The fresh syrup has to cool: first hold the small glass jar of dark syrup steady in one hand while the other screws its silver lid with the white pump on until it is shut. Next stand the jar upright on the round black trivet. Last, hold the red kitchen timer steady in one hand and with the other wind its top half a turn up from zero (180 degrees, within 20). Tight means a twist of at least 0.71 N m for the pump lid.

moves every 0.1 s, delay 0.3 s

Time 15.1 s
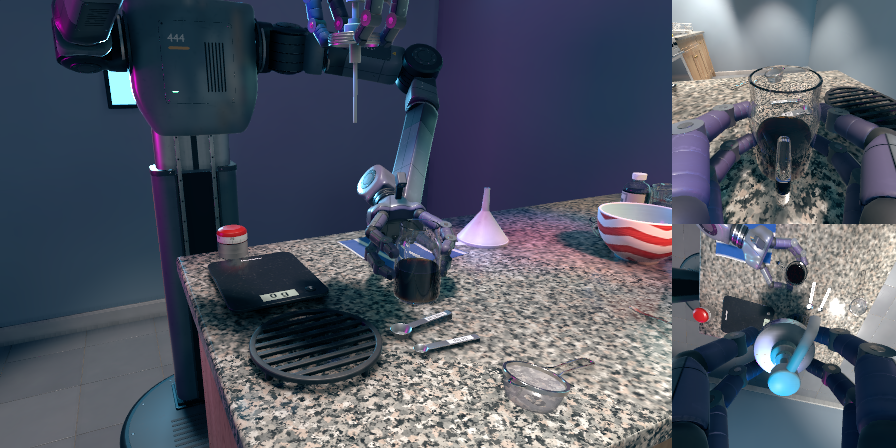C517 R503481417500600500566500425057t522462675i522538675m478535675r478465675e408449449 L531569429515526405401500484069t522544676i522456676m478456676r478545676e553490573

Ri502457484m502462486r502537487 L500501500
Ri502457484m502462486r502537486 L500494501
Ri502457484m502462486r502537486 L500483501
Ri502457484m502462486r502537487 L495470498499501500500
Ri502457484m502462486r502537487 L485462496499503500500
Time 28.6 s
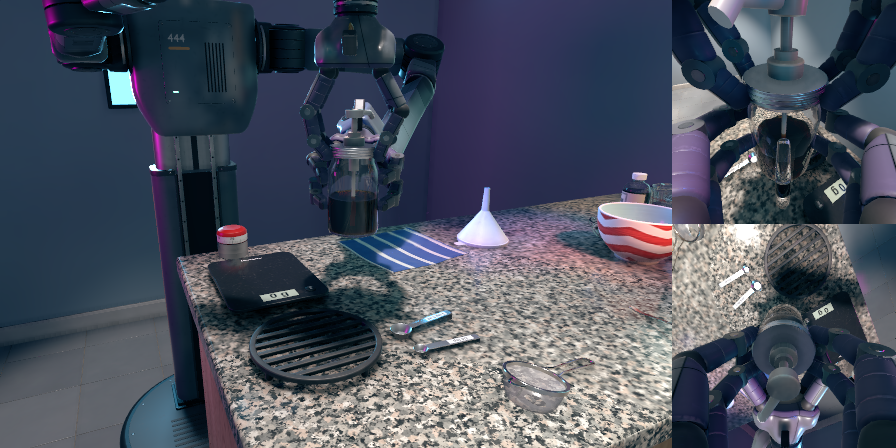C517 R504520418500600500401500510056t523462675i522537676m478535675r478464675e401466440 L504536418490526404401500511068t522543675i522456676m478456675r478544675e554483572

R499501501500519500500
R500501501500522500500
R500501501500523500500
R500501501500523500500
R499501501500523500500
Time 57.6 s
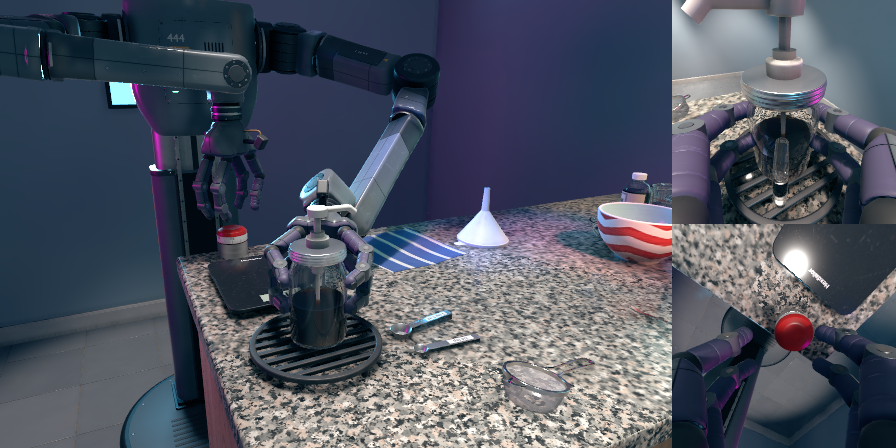C517 R443560482500600500454500411073t522454676i522546676m478546676r478454676e352483430 L491564389496526404400500504068t522542675i522455676m478455676r478543675e545498532

hold
hold
hold
hold
hold
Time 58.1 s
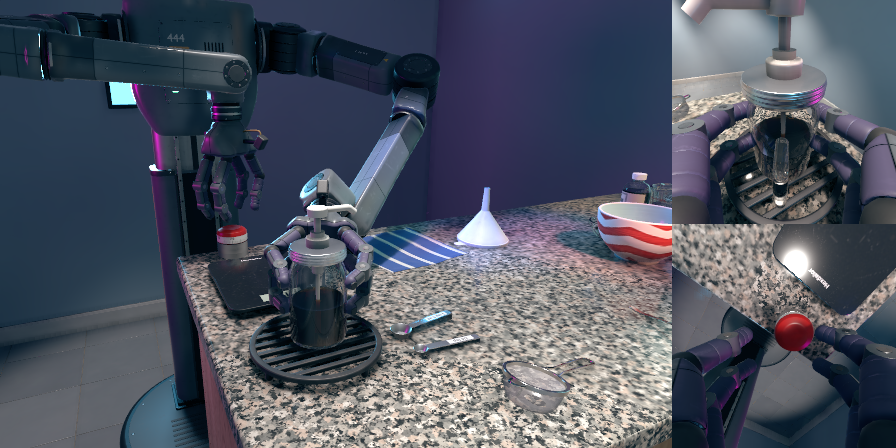C517 R443560482500600500454500411073t522454676i522546676m478546676r478454676e352483430 L491564389496526404400500504068t522542675i522455676m478455676r478543675e545498532

hold
hold
hold
hold
hold
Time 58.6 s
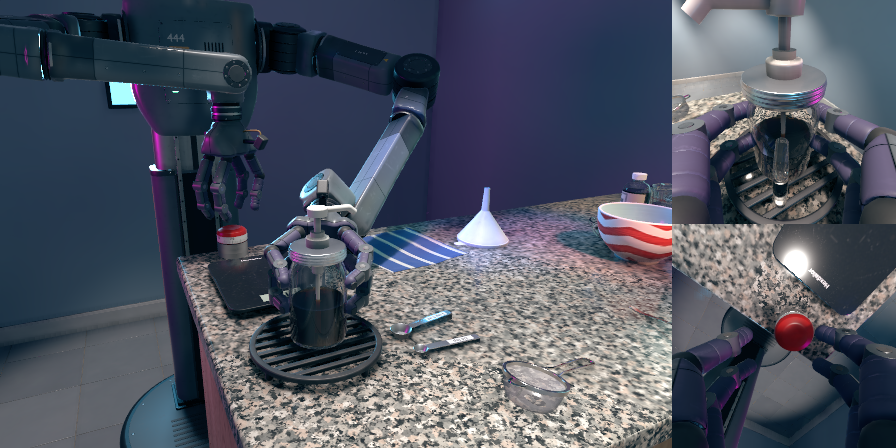C517 R443560482500600500454500411073t522454676i522546676m478546676r478454676e352483430 L491564389496526404400500504068t522542675i522455676m478455676r478543675e545498532

hold
hold
hold
hold
hold
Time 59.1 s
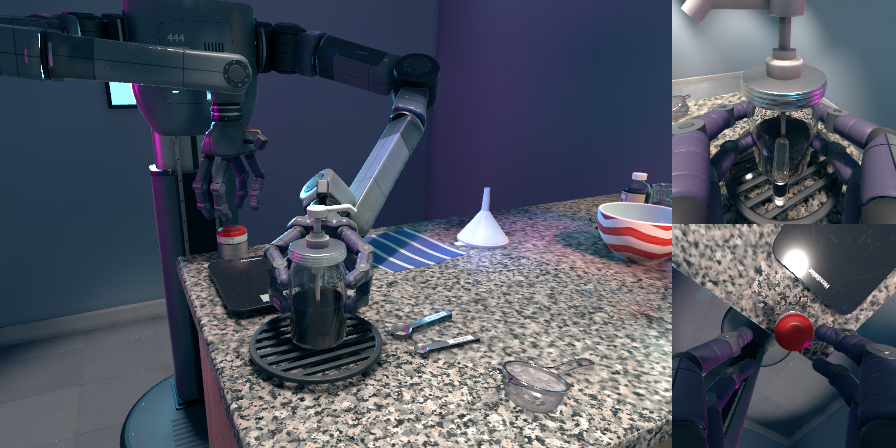C517 R443560482500600500454500411073t522454676i522546676m478546676r478454676e352483430 L491564389496526404400500504068t522542675i522455676m478455676r478543675e545498532

hold
hold
hold
hold
L500499500
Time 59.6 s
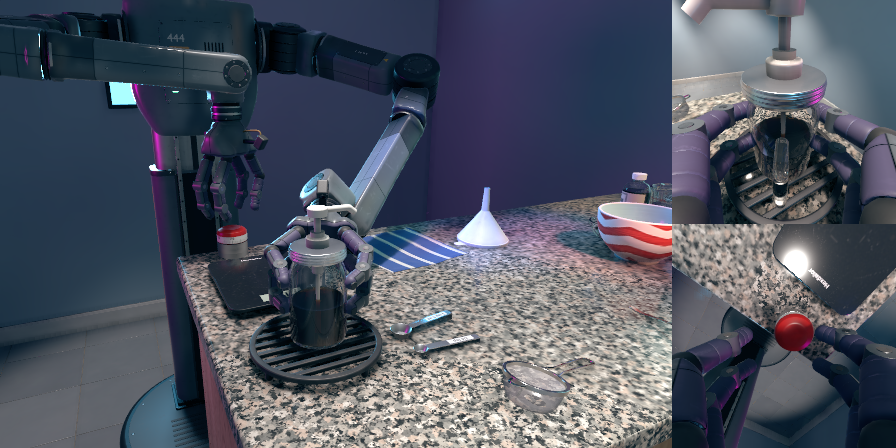C517 R443560482500600500454500411073t522454676i522546676m478546676r478454676e352483430 L491564389496526404400500504068t522542675i522455676m478455676r478543675e545498532

hold
L500499500500499500500
hold
R500502497t500501500i500498500m500498500r500502500 L500500501499501500500t500481496i500530493m500530493r500472494
R500508490t500509499i500486498m500487498r500514498 L500501501t500497500i500505500m500505500r500495500
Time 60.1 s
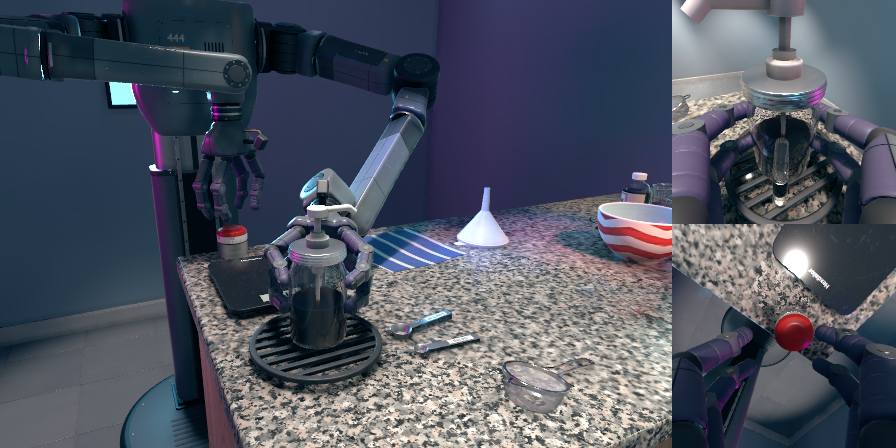C517 R443560482500600500454500411073t522454676i522546676m478546676r478454676e352483430 L491564389497527404400500503068t522542675i522455676m478455676r478543675e545498532

R499515487t500505500i500495500m500495500r500505500 L500502501t500501500i500499500m500499500r500501500
R499520492t500504500i500494500m500494500r500506500 Lt500502500i500498500m500498500r500502500
R500521497t500499501i500503501m500502501r500497501 L500501501t500503500i500497500m500497500r500503500
R500518500m500502501 L500501502t500506500i500495500m500495500r500505500
R500512501t500506500i500494500m500494500r500506500 L500499505t500515500i500485499m500486500r500514500
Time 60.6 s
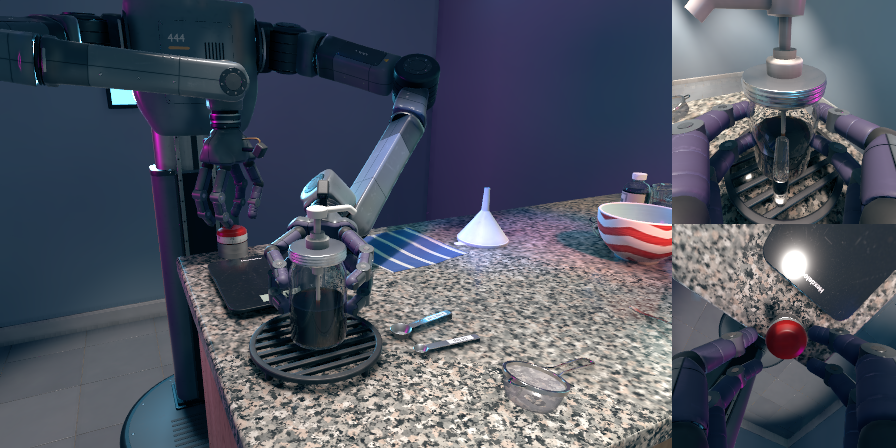C517 R443564478500600500454500411059t522460675i522538675m478538675r478462675e350484431 L491564389496526404400500504072t522545676i522453677m478453676r478545675e545498532

R500507501t500512500i500488500m500488500r500512500 L500497512i500488499m500488500
R500503500t500512500i500488500r500512500 L501494522m500492500r500510500
Rt500501500i500498500m500498500r500502500 L501490534t500503500
Rt500506497i500488496m500487496r500513496 L502487544t500494500i500505500m500504499r500495500
R500501501t500518493i500473490m500472490r500529489 L503488549499501500500m500504499
